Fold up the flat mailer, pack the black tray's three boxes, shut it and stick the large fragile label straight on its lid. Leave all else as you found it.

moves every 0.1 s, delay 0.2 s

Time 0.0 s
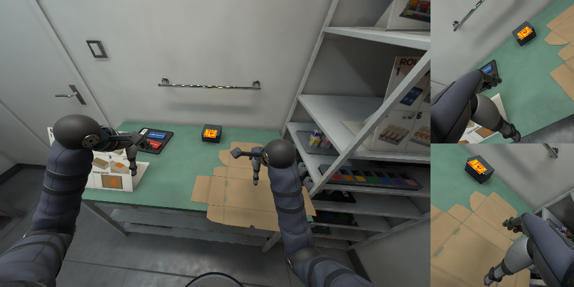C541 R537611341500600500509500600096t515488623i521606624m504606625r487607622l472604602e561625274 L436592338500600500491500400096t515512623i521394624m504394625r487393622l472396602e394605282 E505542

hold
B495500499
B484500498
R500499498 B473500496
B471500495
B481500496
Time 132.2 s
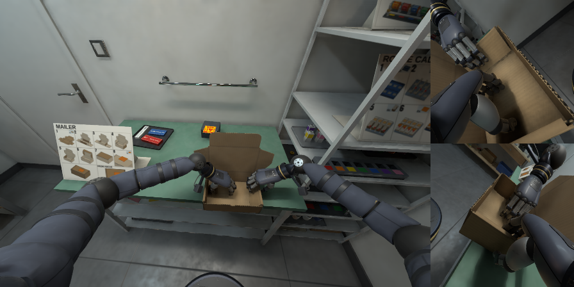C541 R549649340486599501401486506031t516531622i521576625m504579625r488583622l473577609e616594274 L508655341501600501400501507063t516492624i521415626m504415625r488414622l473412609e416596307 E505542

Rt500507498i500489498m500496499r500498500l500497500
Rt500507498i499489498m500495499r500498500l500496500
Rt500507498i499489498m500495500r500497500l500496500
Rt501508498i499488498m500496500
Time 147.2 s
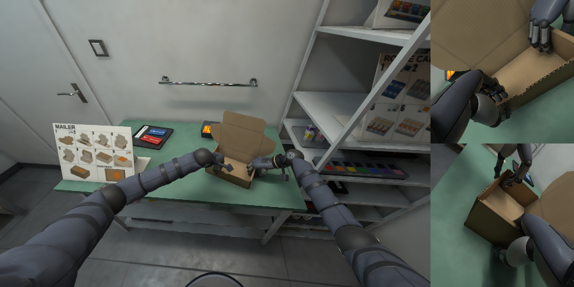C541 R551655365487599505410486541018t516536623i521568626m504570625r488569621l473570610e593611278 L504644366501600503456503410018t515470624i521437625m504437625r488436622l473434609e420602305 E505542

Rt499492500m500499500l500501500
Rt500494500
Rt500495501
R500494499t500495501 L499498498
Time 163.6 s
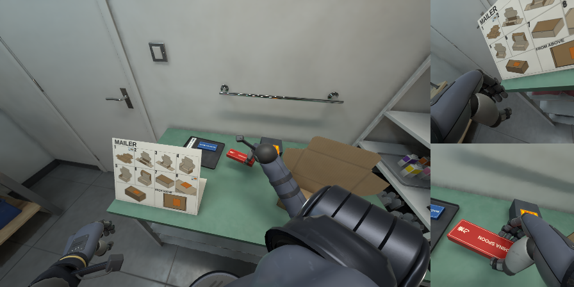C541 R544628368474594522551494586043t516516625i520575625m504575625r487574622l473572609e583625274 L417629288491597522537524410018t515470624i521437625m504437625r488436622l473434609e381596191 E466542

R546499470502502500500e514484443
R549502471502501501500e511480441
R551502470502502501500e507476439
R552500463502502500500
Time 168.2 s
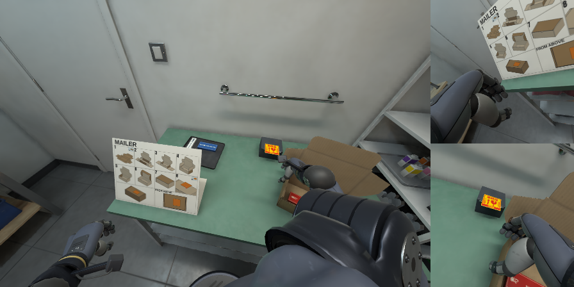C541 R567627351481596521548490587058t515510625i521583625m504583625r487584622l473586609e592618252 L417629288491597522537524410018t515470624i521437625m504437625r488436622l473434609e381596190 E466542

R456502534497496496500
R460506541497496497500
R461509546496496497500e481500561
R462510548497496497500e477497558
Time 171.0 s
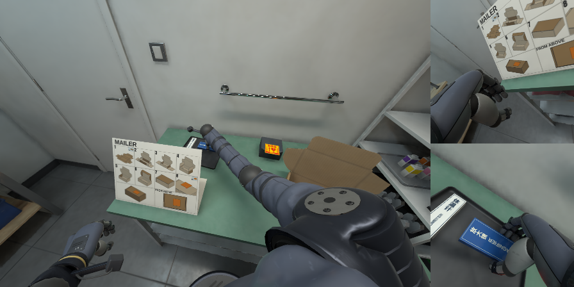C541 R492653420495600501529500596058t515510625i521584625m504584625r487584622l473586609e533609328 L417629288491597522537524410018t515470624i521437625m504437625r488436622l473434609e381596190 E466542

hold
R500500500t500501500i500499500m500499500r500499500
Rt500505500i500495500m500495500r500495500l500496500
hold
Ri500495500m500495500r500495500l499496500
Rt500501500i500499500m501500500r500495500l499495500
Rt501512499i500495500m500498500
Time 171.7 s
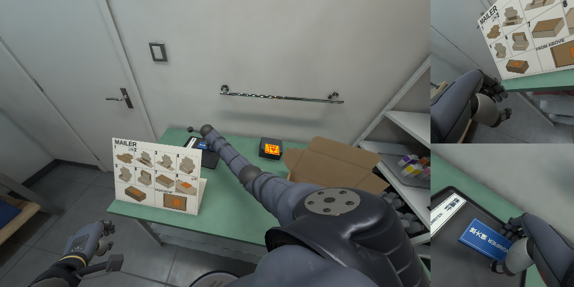C541 R492653420495600501529500596053t515513625i521581625m504581625r487581622l473583609e533609328 L417629288491597522537524410018t515470624i521437625m504437625r488436622l473434609e381596190 E466542

Rt502522497i500490499m500496499r500497500
Rt502528494i500487498m500493498r500497499
Rt501526495r501496499
R500490500t501526494i500484497m500491498l500497500
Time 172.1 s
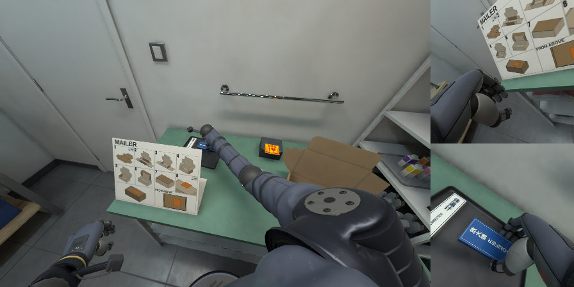C541 R491653420495600501529500596050t516515625i521580626m504580625r487579622l472578609e533609328 L417629288491597522537524410018t515470624i521437625m504437625r488436622l473434609e381596190 E466542

R500474500t500526494
R511468500501501500500
R527474499
R540483492501502499500e535507496
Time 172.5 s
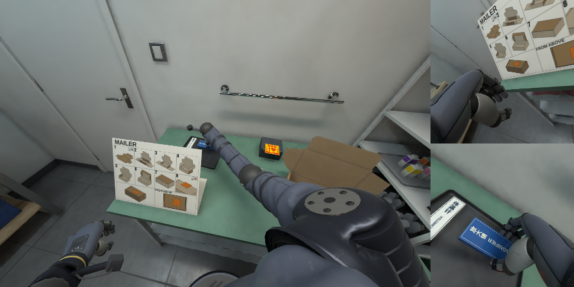C541 R492646420495600502529500596049t516515624i521579625m504579625r488578621l472576609e535608329 L417629288491597522537524410018t515470624i521437625m504437625r488436622l473434609e381596190 E466542

R546487483501503499500
R544489472501503500500
R540488464501503500500
R535488455501503499500
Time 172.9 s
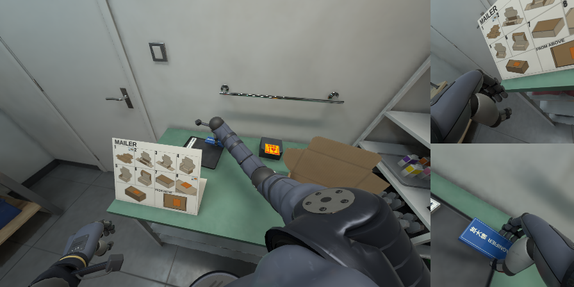C541 R507640416496600504532498595048t516515624i521579625m504579625r488578621l472575609e547611327 L417629288491597522537524410018t515470624i521437625m504437625r488436622l473434609e381596190 E466542

R531488449500503499500
R521491460500502499500
R509496481
hold
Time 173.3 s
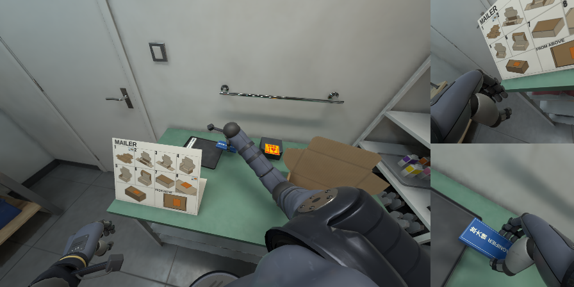C541 R522634398497600506536496593048t516515624i521579625m504579625r488578621l472575609e564618315 L417629288491597522537524410018t515470624i521437625m504437625r488436622l473434609e381596190 E466542

hold
hold
hold
R516494480500502500500e518501488
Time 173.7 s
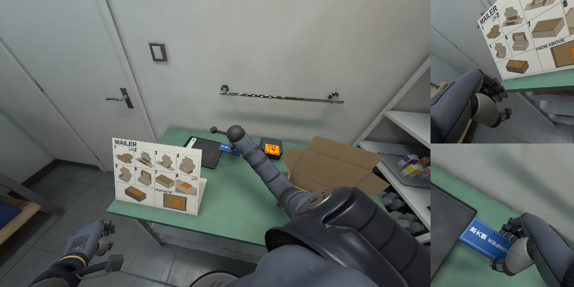C541 R525634393498600506536495593048t515515624i521579625m504579625r488578621l472575609e567619312 L417629288491597522537524410018t515470624i521437625m504437625r488436622l473434609e381596190 E466542

R531489460501503500500
R538487452502503500500
R539488452501503499500t499526494m501492499r500497500
R539490453501504499500
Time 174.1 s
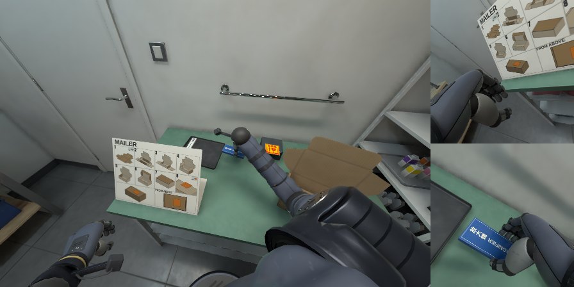C541 R533631382498600507539494592048t515515624i521579625m504579625r488578621l472575609e578620302 L417629288491597522537524410018t515470624i521437625m504437625r488436622l473434609e381596190 E466542

R540492455501504499500
R541493457501503499500e529495450
R543494459501503499500e526492446
R548499468500504499500
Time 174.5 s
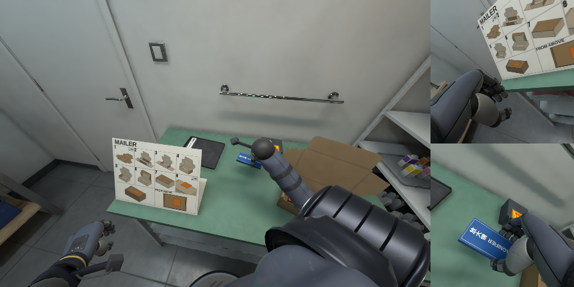C541 R550626363499600510544492590048t514515624i521579625m505579625r488579622l472575609e591619282 L417629288491597522537524410018t515470624i521437625m504437625r488436622l473434609e381596190 E466542

R552505477501504499500
R558508476501503499500
R564507468501503499500e504479425
R563504459502504498500t502526494i499486498e497473422
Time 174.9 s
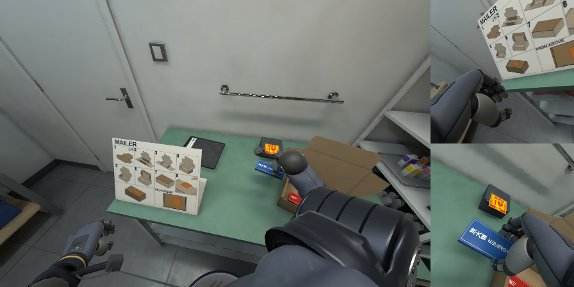C541 R571627350500599511548490587048t514515624i521579625m505579625r488579622l472575609e597615256 L417629288491597522537524410018t515470624i521437625m504437625r488436622l473434609e381596190 E466542

R558501453502504498500e489470425
R545498456502504499500e483472436
R532499463501503500500e478483455
R520511478495502503500e485499483
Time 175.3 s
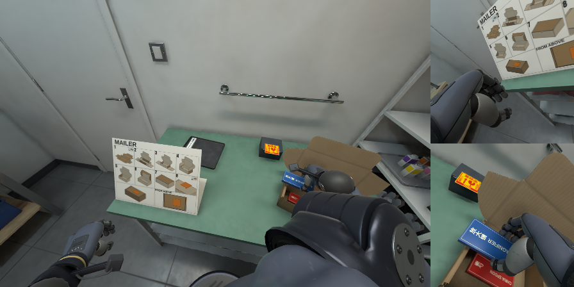C541 R597628332502599513552488585048t514515624i521579625m505579625r488579622l472575609e593603225 L417629288491597522537524410018t515470624i521437625m504437625r488436622l473434609e381596191 E466542

R511525492490501506500
R505535501491500505500t503524494i500485497m500490498r500496499l500498500
R502539501t502511498i500491499m500492499r500497500l500493500
R500533500499500501500t499487505i501503502m499500501l500497500
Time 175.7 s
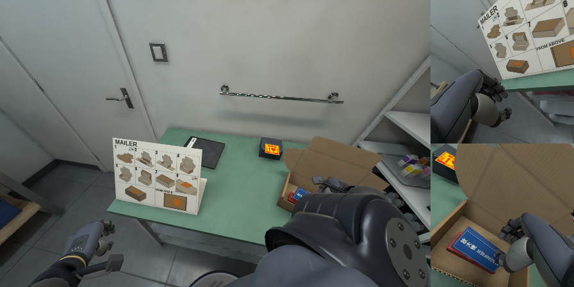C541 R605635324497600505554497584015t516538619i520566623m505572624r488576621l472575609e591603222 L417629288491597522537524410018t515470624i521437625m504437625r488436622l473434609e381596190 E466542

R498524499t498487506i501503503m499498502r500496501l500495500
R499513500t498490505i501502502m499498502r500496500l500495500
R500506500i500497501m500497501r500495500
R500506499t500501501i500496500m500496501r500495500l500494500
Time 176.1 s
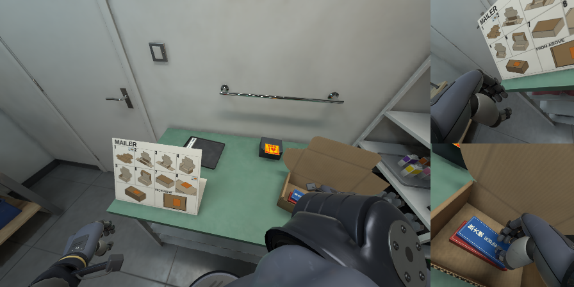C541 R605647325496600504554499584018t515533623i521565625m504567624r488572622l472570609e587606222 L417629288491597522537524410018t515470624i521437625m504437625r488436622l473434609e381596191 E466542

Rt500503500i500495500m500496500r500495500l500494500
R500504499t500494500i500503499m500501500r500498500l500503500
R500490499499500500500t500493500i500505500
R500473499501500499500t500491500
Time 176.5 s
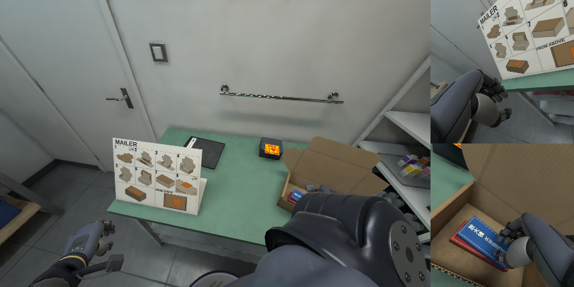C541 R605647325496600504554499584013t515534624i521560625m504563625r488566622l472562609e587606222 L417629288491597522537524410018t515470624i521437625m504437625r488436622l473434609e381596191 E466542

R496459499507500495500t500497500
R490457499511498492500
R482472509509494493500t500502500
R475490523504489495500
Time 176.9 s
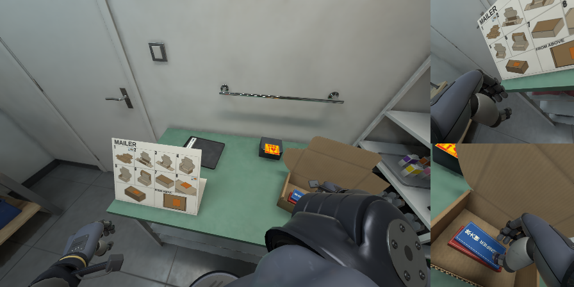C541 R603634324500600510553492584024t515526624i521566625m504566625r488566622l472568609e586604218 L417629288491597522537524410018t515470624i521437625m504437625r488436622l473434609e381596190 E466542

R464501536501484496500
R454503542501481496500
R444500543501480496500e519517552
R438496539500480496500e518516558
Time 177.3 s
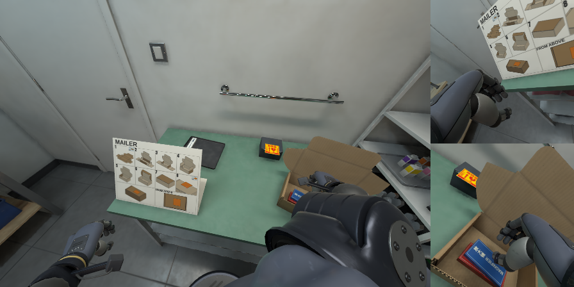C541 R591630335506598517536482592023t515528624i521566625m504566625r488566622l472568609e591609230 L417629288491597522537524410018t515470624i521437625m504437625r488436622l473434609e381596190 E466542

R439493533500481497500e513513558
R444493528501482497500e508509554
R451495527501483497500e506505552
R457498529501483496500
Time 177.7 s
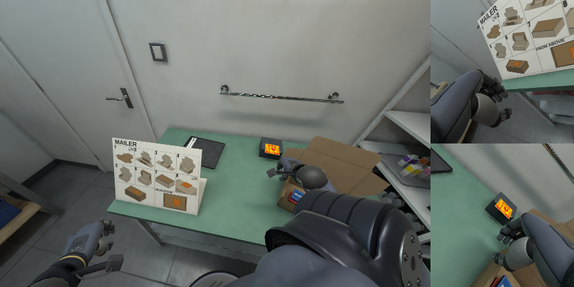C541 R565628351506598519507481598023t515528624i521566625m504566625r488566622l472568609e597615255 L417629288491597522537524410018t515470624i521437625m504437625r488436622l473434609e381596190 E466542

R460502535501483497500
R462506541501483497500
R460507541501483497500
R457506538501483497500
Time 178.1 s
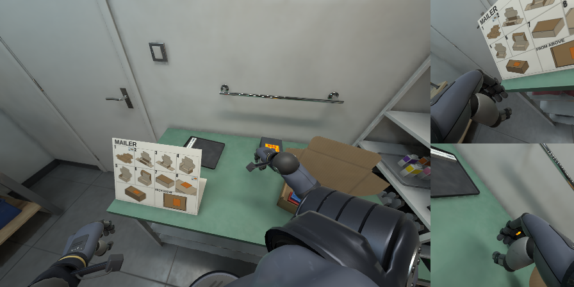C541 R546628366507597522481480596023t515528624i521566625m504566625r488566622l472568609e598615279 L417629288491597522537524410018t515470624i521437625m504437625r488436622l473434609e381596191 E466542

R456505535501483497500
R454504534501483497500
R453504534501483497500
R453505534501483497500
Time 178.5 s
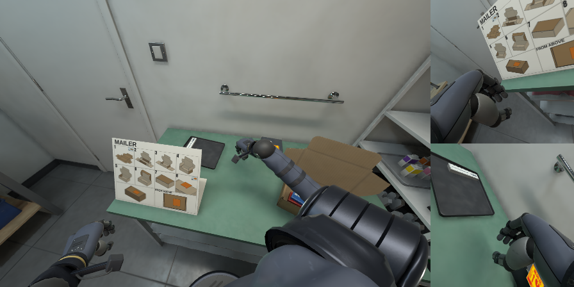C541 R528631382508597524456481588023t515528624i521566625m504566625r488566622l472568609e591612301 L417629288491597522537524410018t515470624i521437625m504437625r488436622l473434609e381596190 E466542

R452505533501482498500
R451505532501482498500
R450507531501483498500
R449508529501483498500
